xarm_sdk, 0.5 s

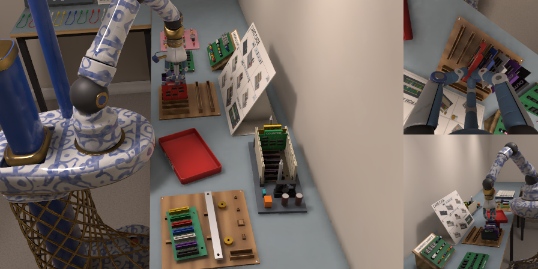R 320 397 117, -2 -9 -100, -1 100 -9, 5, tips 0 -14 146, 6 6 144, -7 5 145. Base. Camera 320 -1063 1003, 5 78 -63, 100 -9 -3
arm.set_servo_cartesian([320.2, 396.8, 116.8, -174.9, -1.2, -179.7])
arm.set_gripper_position(27)
arm.move_thumb(0.0, -13.9, 146.3)
arm.move_index(6.5, 5.5, 144.3)
arm.move_middle(-6.5, 5.5, 144.6)
base.move(0.0, 0.0, 0.0)

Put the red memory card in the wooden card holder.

arm.set_servo_cartesian([319.4, 395.2, 104.0, -175.4, -1.2, -179.7])
arm.set_gripper_position(0)
arm.move_thumb(0.0, -4.2, 141.6)
arm.move_index(-0.1, -0.3, 140.1)
arm.move_middle(0.5, -0.5, 139.8)
